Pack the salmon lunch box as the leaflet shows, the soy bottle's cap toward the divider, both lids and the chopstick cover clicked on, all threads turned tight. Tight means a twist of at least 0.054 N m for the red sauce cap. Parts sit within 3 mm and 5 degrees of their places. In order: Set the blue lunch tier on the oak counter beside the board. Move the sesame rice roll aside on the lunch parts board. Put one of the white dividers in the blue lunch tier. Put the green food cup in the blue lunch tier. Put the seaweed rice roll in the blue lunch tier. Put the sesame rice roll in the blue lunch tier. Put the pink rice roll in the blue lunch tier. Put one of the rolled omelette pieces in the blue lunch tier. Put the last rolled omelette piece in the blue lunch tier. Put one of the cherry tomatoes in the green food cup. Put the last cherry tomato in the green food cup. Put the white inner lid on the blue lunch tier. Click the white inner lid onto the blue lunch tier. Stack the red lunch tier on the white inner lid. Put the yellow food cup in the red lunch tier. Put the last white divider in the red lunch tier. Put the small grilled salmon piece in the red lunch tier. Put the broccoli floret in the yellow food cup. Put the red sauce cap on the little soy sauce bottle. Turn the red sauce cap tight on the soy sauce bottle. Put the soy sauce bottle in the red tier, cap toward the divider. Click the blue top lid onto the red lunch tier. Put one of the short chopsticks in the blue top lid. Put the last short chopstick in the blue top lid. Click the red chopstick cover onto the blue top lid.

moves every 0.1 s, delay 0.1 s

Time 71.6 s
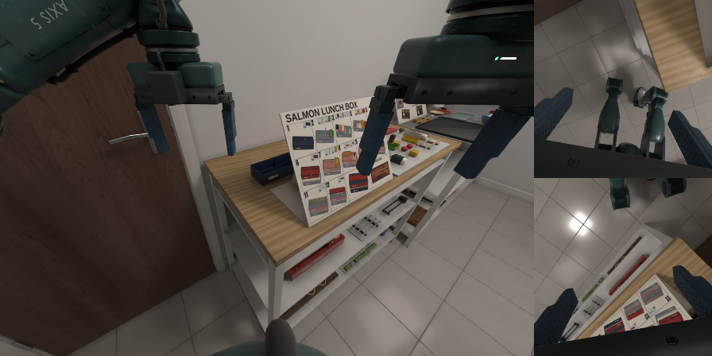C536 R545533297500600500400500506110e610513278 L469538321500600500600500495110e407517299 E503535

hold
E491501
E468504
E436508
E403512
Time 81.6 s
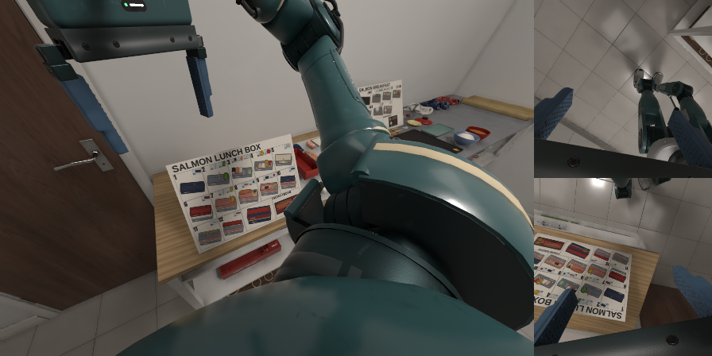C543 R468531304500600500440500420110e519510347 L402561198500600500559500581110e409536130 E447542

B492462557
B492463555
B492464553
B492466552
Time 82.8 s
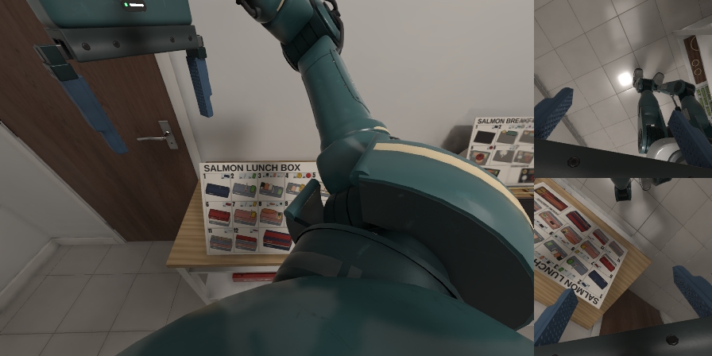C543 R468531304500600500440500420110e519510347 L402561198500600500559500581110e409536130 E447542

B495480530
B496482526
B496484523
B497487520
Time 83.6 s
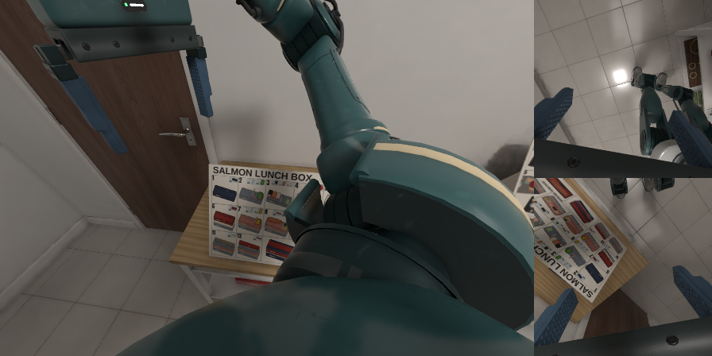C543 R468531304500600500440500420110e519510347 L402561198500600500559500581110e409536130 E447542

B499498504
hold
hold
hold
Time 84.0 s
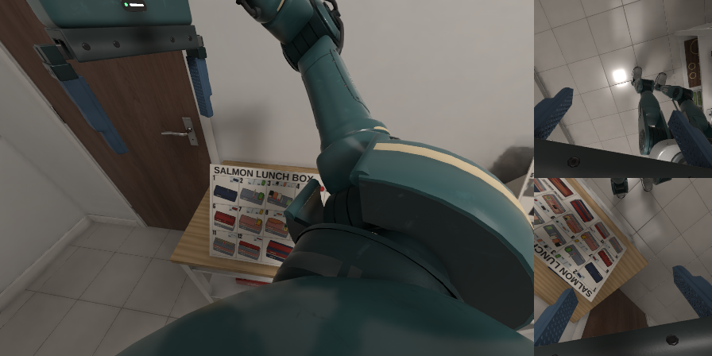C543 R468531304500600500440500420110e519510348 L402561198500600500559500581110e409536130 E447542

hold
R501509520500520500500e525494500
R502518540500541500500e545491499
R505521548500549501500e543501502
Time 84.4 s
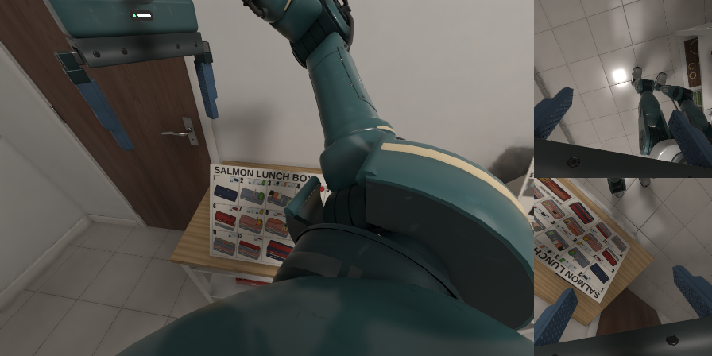C543 R468534312501600500419501441110e529508347 L402561198501600500559500581110e409536130 E447542

R504521548500549501488e530511505
R502522548500548500500e522514505
R502522548500548500500e519514504
R504521548500549500500
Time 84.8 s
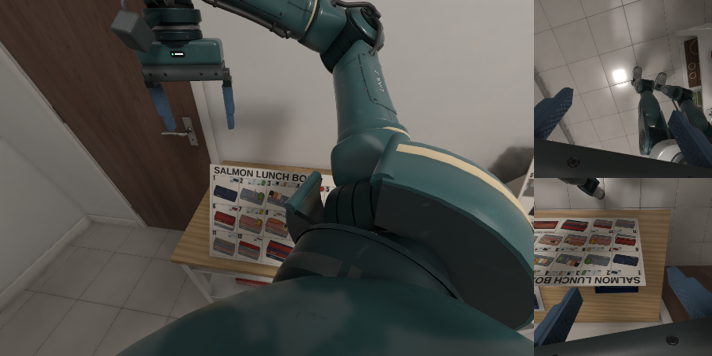C543 R470544333500600500401500510098e540513349 L402561198500600500559500581110e409536130 E447542

R504521548500549500500
R503522548500548500500
R503522547501548500500
R503523547501548500500e505506501
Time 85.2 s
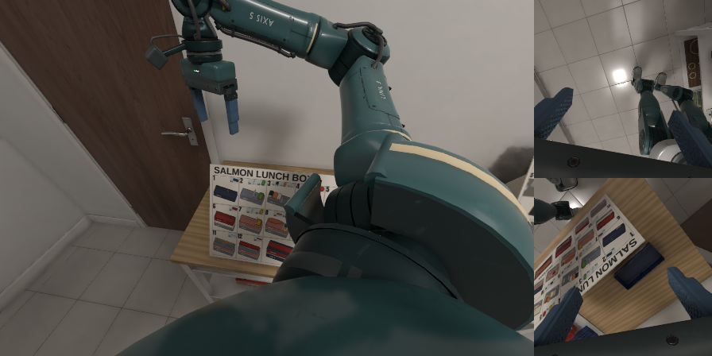C543 R471553354500600499433501574098e544519351 L402561198500600500559500581110e409536130 E447542

R503524546501547500500
R502530542500543500500
R502537537500537500500
R501544529501529500500
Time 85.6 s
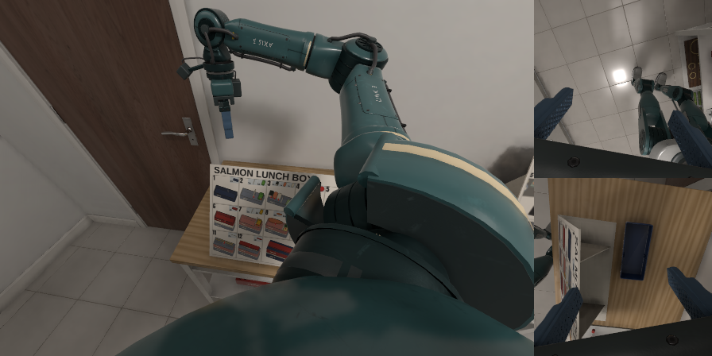C543 R473567372500600499492501600098e544523352 L402561198500600500559500581110e409536130 E447542

R501548519501520500500
R500551510500511500500
R499553504e500511502
R499554501e499512502
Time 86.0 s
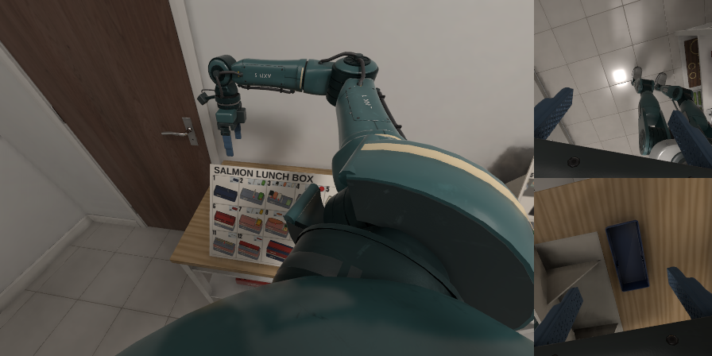C543 R473589378501600499512501599098e544529353 L402561198500600500559500581110e409536130 E447542

R499553500501500501500e496514503
R500553500
R500553499
R500553500
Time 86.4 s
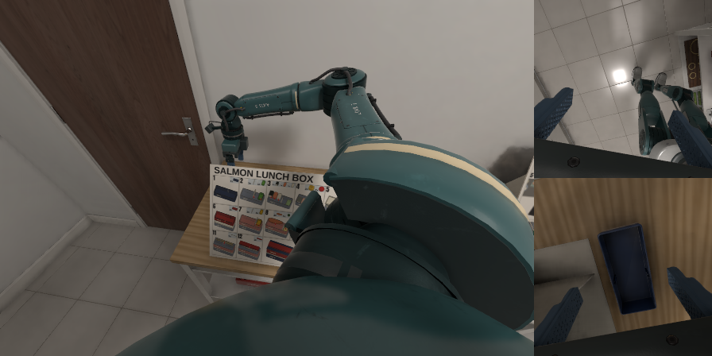C543 R473612378500600500512500599098e541536355 L402561198500600500559500581110e409536130 E447542

R500549500500500500500
R500530500
R500510500
hold
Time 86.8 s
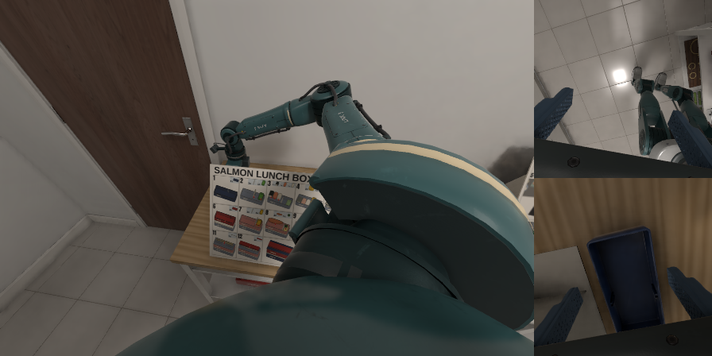C543 R473626378500600500512500599098e538540355 L402561198500600500559500581110e409536130 E447542

hold
R509506500
R519514500500500501500
R524517499
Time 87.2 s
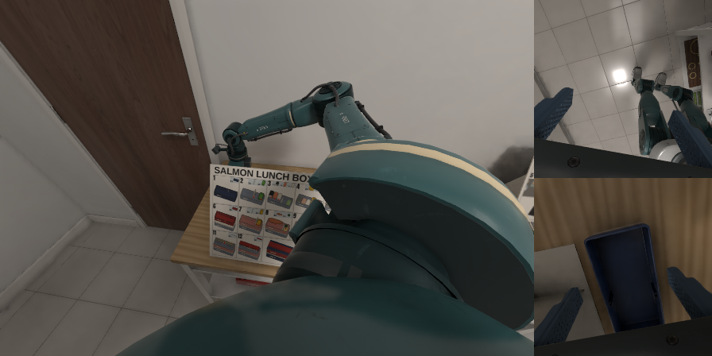C543 R477629378500600500512500599098e541541355 L402561198500600500559500581110e409536130 E447542

R523516499
R517517500
R509519500501499501500
R504520500e496504501
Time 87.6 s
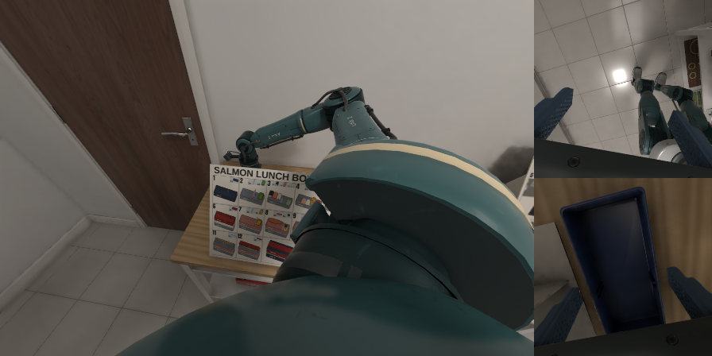C543 R484636378499600501511500599098e546544354 L402561198500600500559500581110e409536130 E447542

R501518500500500500500e493503501
R500511500e494502501
hold
hold
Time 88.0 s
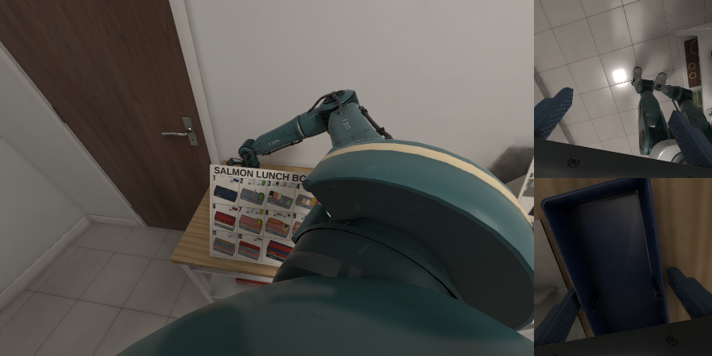C543 R484642378499600500511500599098e544545354 L402561198500600500559500581110e409536130 E447542

R500499500500500500460
R500500500500500500460
R500500500500500500460
R500500500500500500460
R500500500500500500490
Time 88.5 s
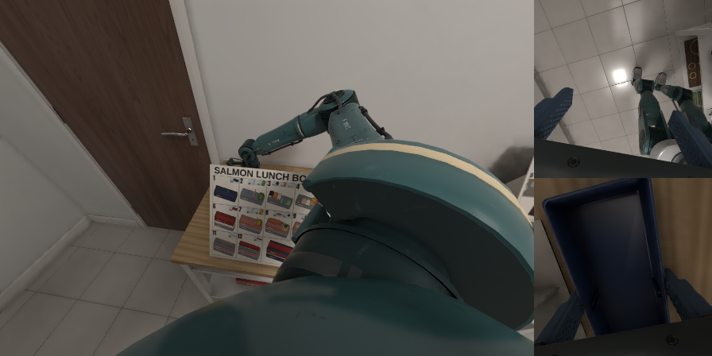C543 R484642378499600500511500599084e544545354 L402561198500600500559500581110e409536130 E447542

R500500500500500500490
R500500500500500500490
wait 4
R500495500
R502490501500502500500
R515485505500509500500e521500495
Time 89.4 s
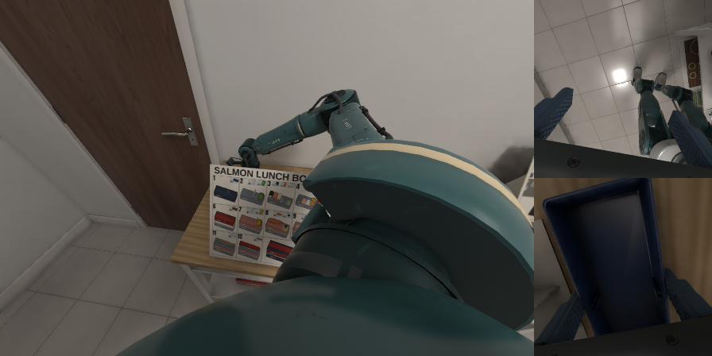C543 R485640378499600500512500599084e545544354 L402561198500600500559500581110e409536130 E447542

R530483510500517500500
R543489514500524500500
R546495515500527500500
R548499514499528500500
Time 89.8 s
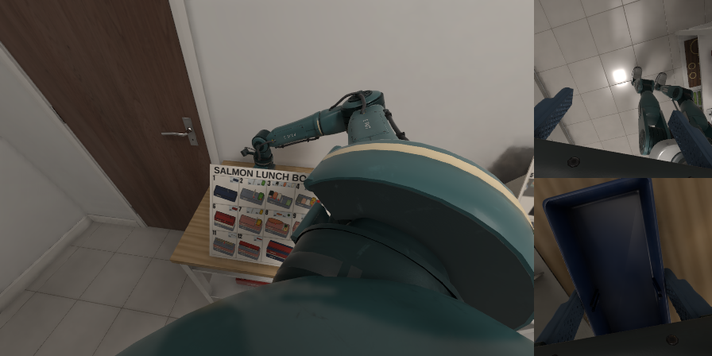C543 R501635383499600501543500590084e560544350 L402561198500600500559500581110e409536130 E447542

R548499513499528500500
R550499509500529500500
R550499505500529500500
R550499501500529500500
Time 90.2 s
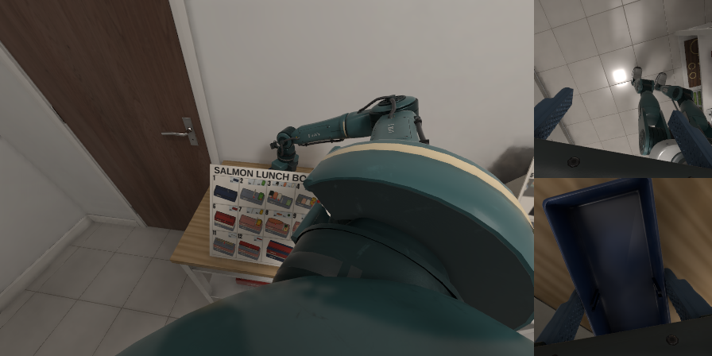C543 R523634387499600501578501563084e574545343 L402561198500600500559500581110e409536130 E447542

R550499497500529499500
R549499492500528499500e530502474
R548499488499528500500e530504471
R549499487499528500500e529505468
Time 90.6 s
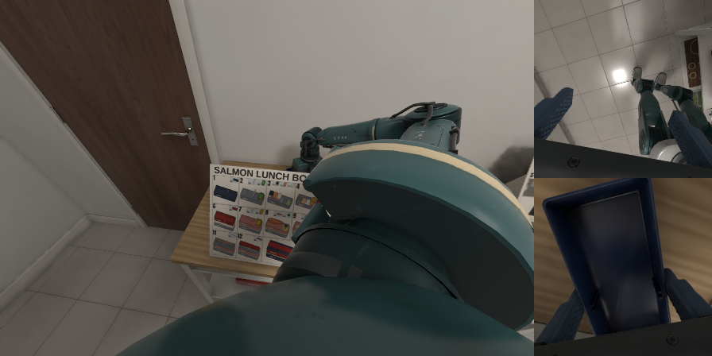C543 R544634385499600501597500524084e587545331 L402561198500600500559500581110e409536130 E447542

R547500486500527500500e525502470
R540509487500524500500e518500476
R533516490500519500500
R519512495500510500500
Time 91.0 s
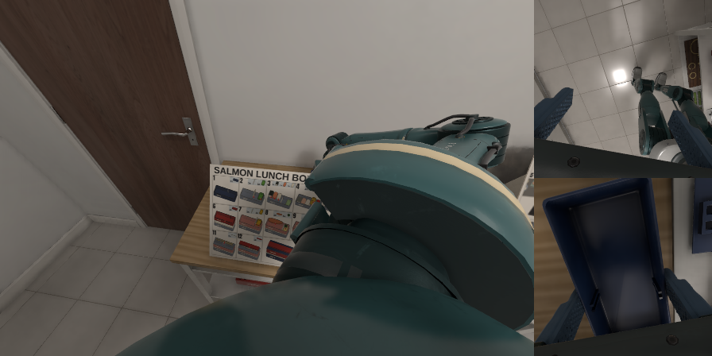C543 R562637380499600501599501489084e595546321 L402561198500600500559500581110e409536130 E447542

hold
hold
hold
R499500500
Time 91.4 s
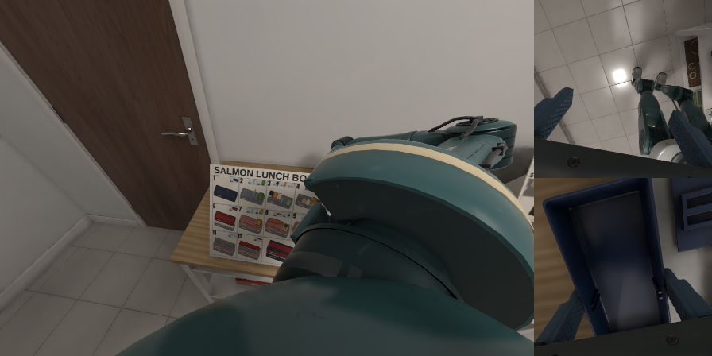C543 R564638379499600501599501486084e595546321 L402561198500600500559500581110e409536130 E447542

hold
R500503500
R500505500
R500506500500501500500
R500506500
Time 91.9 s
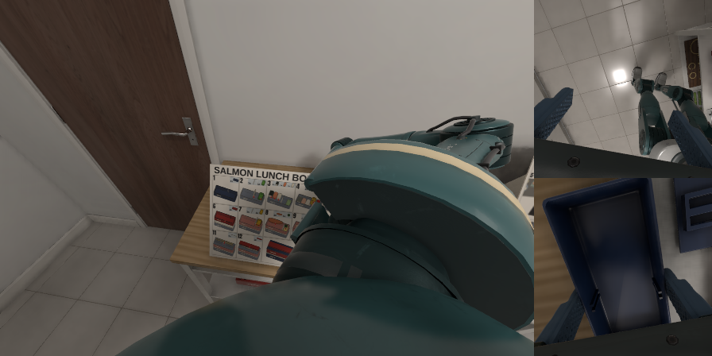C543 R563640379499600501599501487084e595546321 L402561198500600500559500581110e409536130 E447542

R500504500
hold
hold
R500502500500499501515
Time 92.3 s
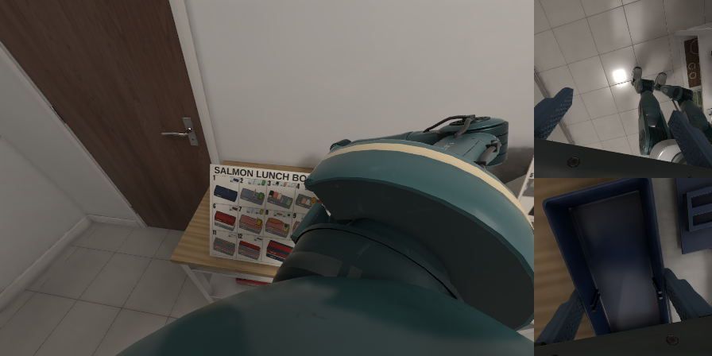C543 R563641379500600502599500485084e594546322 L402561198500600500559500581110e409536130 E447542

hold
R500501500500500500500
hold
R500497499
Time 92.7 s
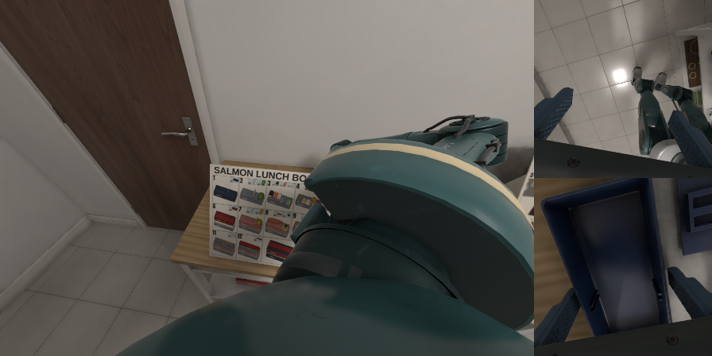C543 R563642379500600502599500486099e594546322 L402561198500600500559500581110e409536130 E447542

R500485499
R501471499
R501463499e510498484
R500460500e509499485
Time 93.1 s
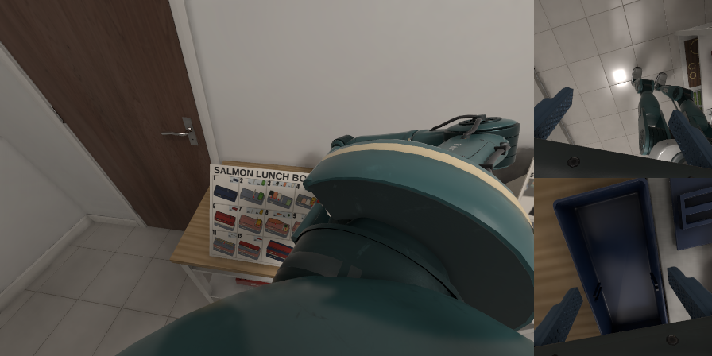C543 R564633379500600502599501486099e597545318 L402561198500600500559500581110e409536130 E447542

R500458501e507498488
R500456500e506495490
R500455499e505496491
R500456500e503496495
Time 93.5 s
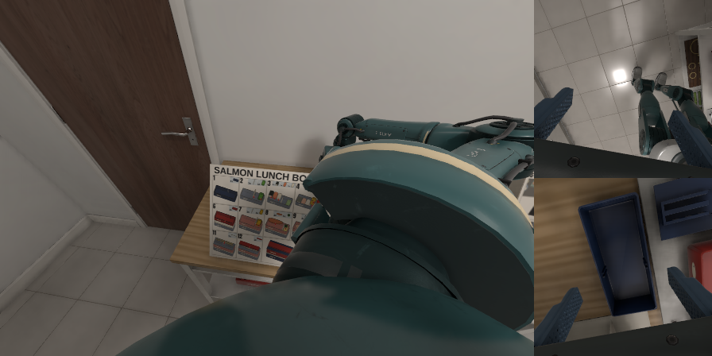C543 R563614379500600502599501486099e600544313 L402561198500600500559500581110e409536130 E447542

R500456500e502497497
R500459500e501498499
R500474500
hold
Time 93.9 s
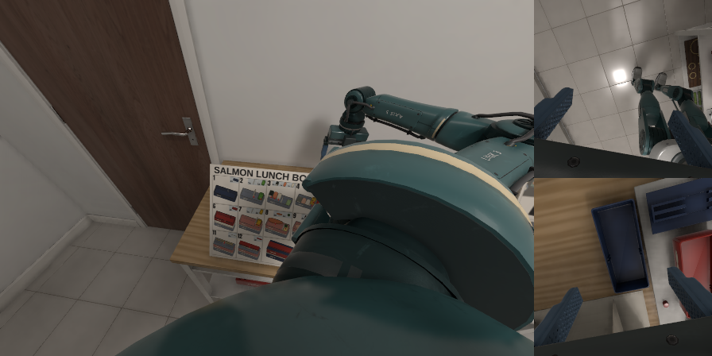C543 R564596379500600502599501486099e601543312 L402561198500600500559500581110e409536130 E447542

hold
hold
B500500499
B498499490
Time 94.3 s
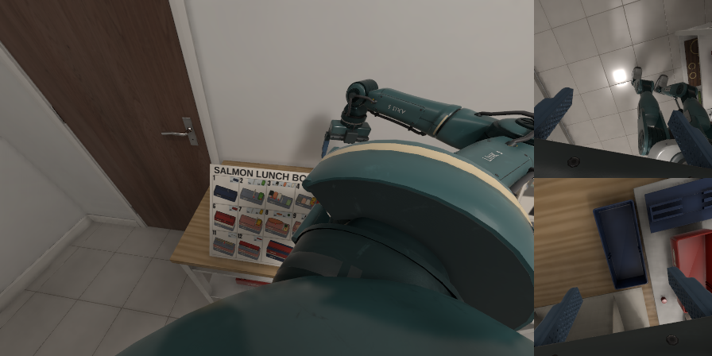C543 R564596379500600502599501485099e601543312 L402561198500600500559500581110e409536130 E447542

R500500500 B494496474
B490493457
B488492444
B487491437
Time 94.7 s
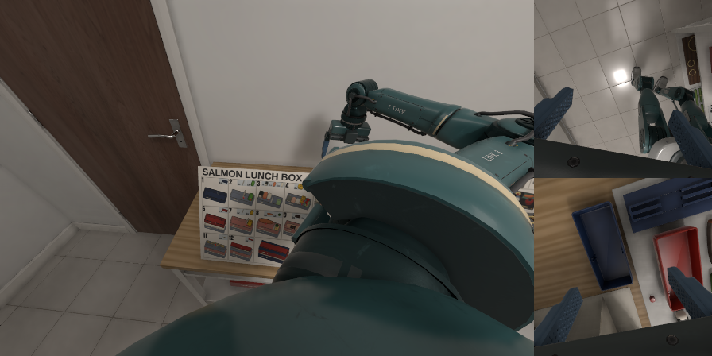C543 R564596379500600502599500485099e603543310 L402561198501600500559500581110e407536133 E447542

B487491438
B488492445
B491494458
B494496475
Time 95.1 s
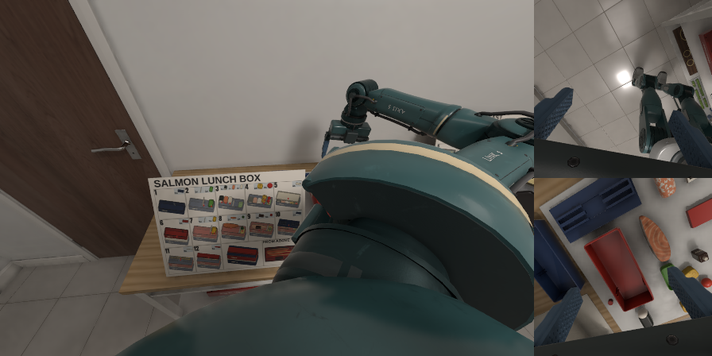C543 R563596379499600502599501485099e602543311 L402561198500600500559500581110e408536131 E447542

B498498488
B498498486
B496495471
B493491453
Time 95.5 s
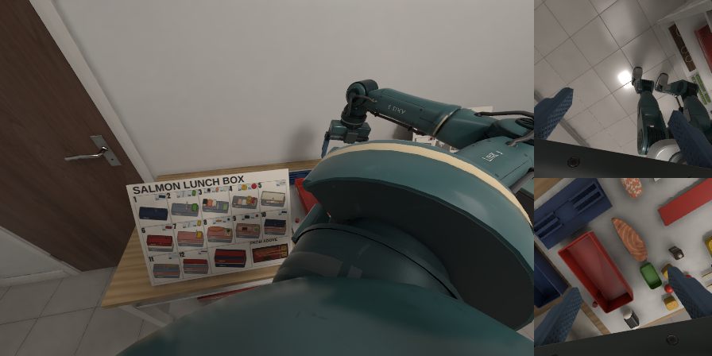C543 R564596379500600502599500486099e603543311 L402561198501600500559500581110e408536132 E447542

B490488441
B489487436
B490487438
B491489445
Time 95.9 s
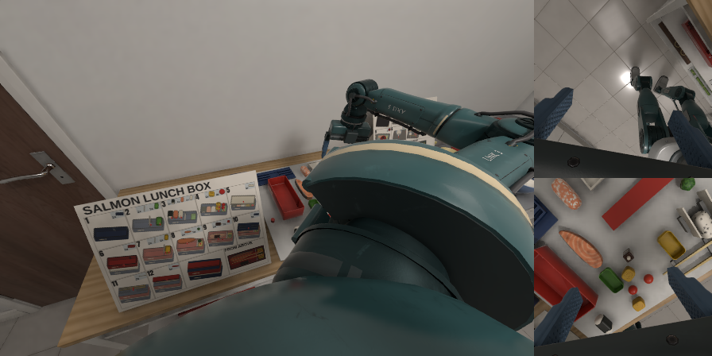C543 R563596379500600502599501485099e603543310 L402561198500600500559500581110e407536133 E447542

B493492457
B496495473
hold
hold
